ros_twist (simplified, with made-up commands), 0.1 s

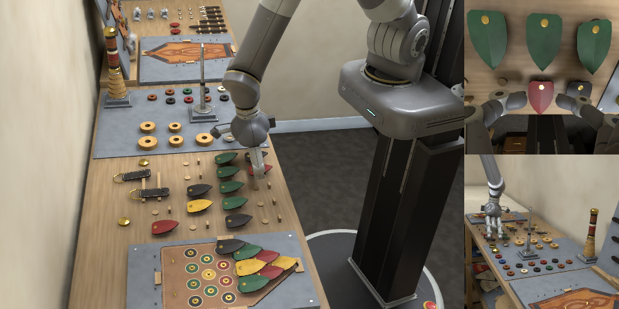R 399 -49 28, -17 0 -99, -23 -97 4, 40, tips 0 -33 158, 30 124 157, 0 31 160, -30 125 157. Base. Camera 864 953 861, -30 -75 -59, -93 36 2

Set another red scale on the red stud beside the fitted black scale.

twist: {linear: {x: 0.003, y: 0.006, z: -0.033}, angular: {x: 0.00, y: 0.00, z: 0.00}}
gripper: {position: 0.040}
thumb: {thumb_x: 0.000, thumb_y: 0.000, thumb_z: 0.000}
index: {index_x: 0.000, index_y: 0.000, index_z: 0.000}
middle: {middle_x: 0.000, middle_y: 0.000, middle_z: 0.000}
ring: {ring_x: 0.000, ring_y: 0.000, ring_z: 0.000}
cmd_vel: {linear: {x: 0.000, y: 0.000}, angular: {z: 0.00}}
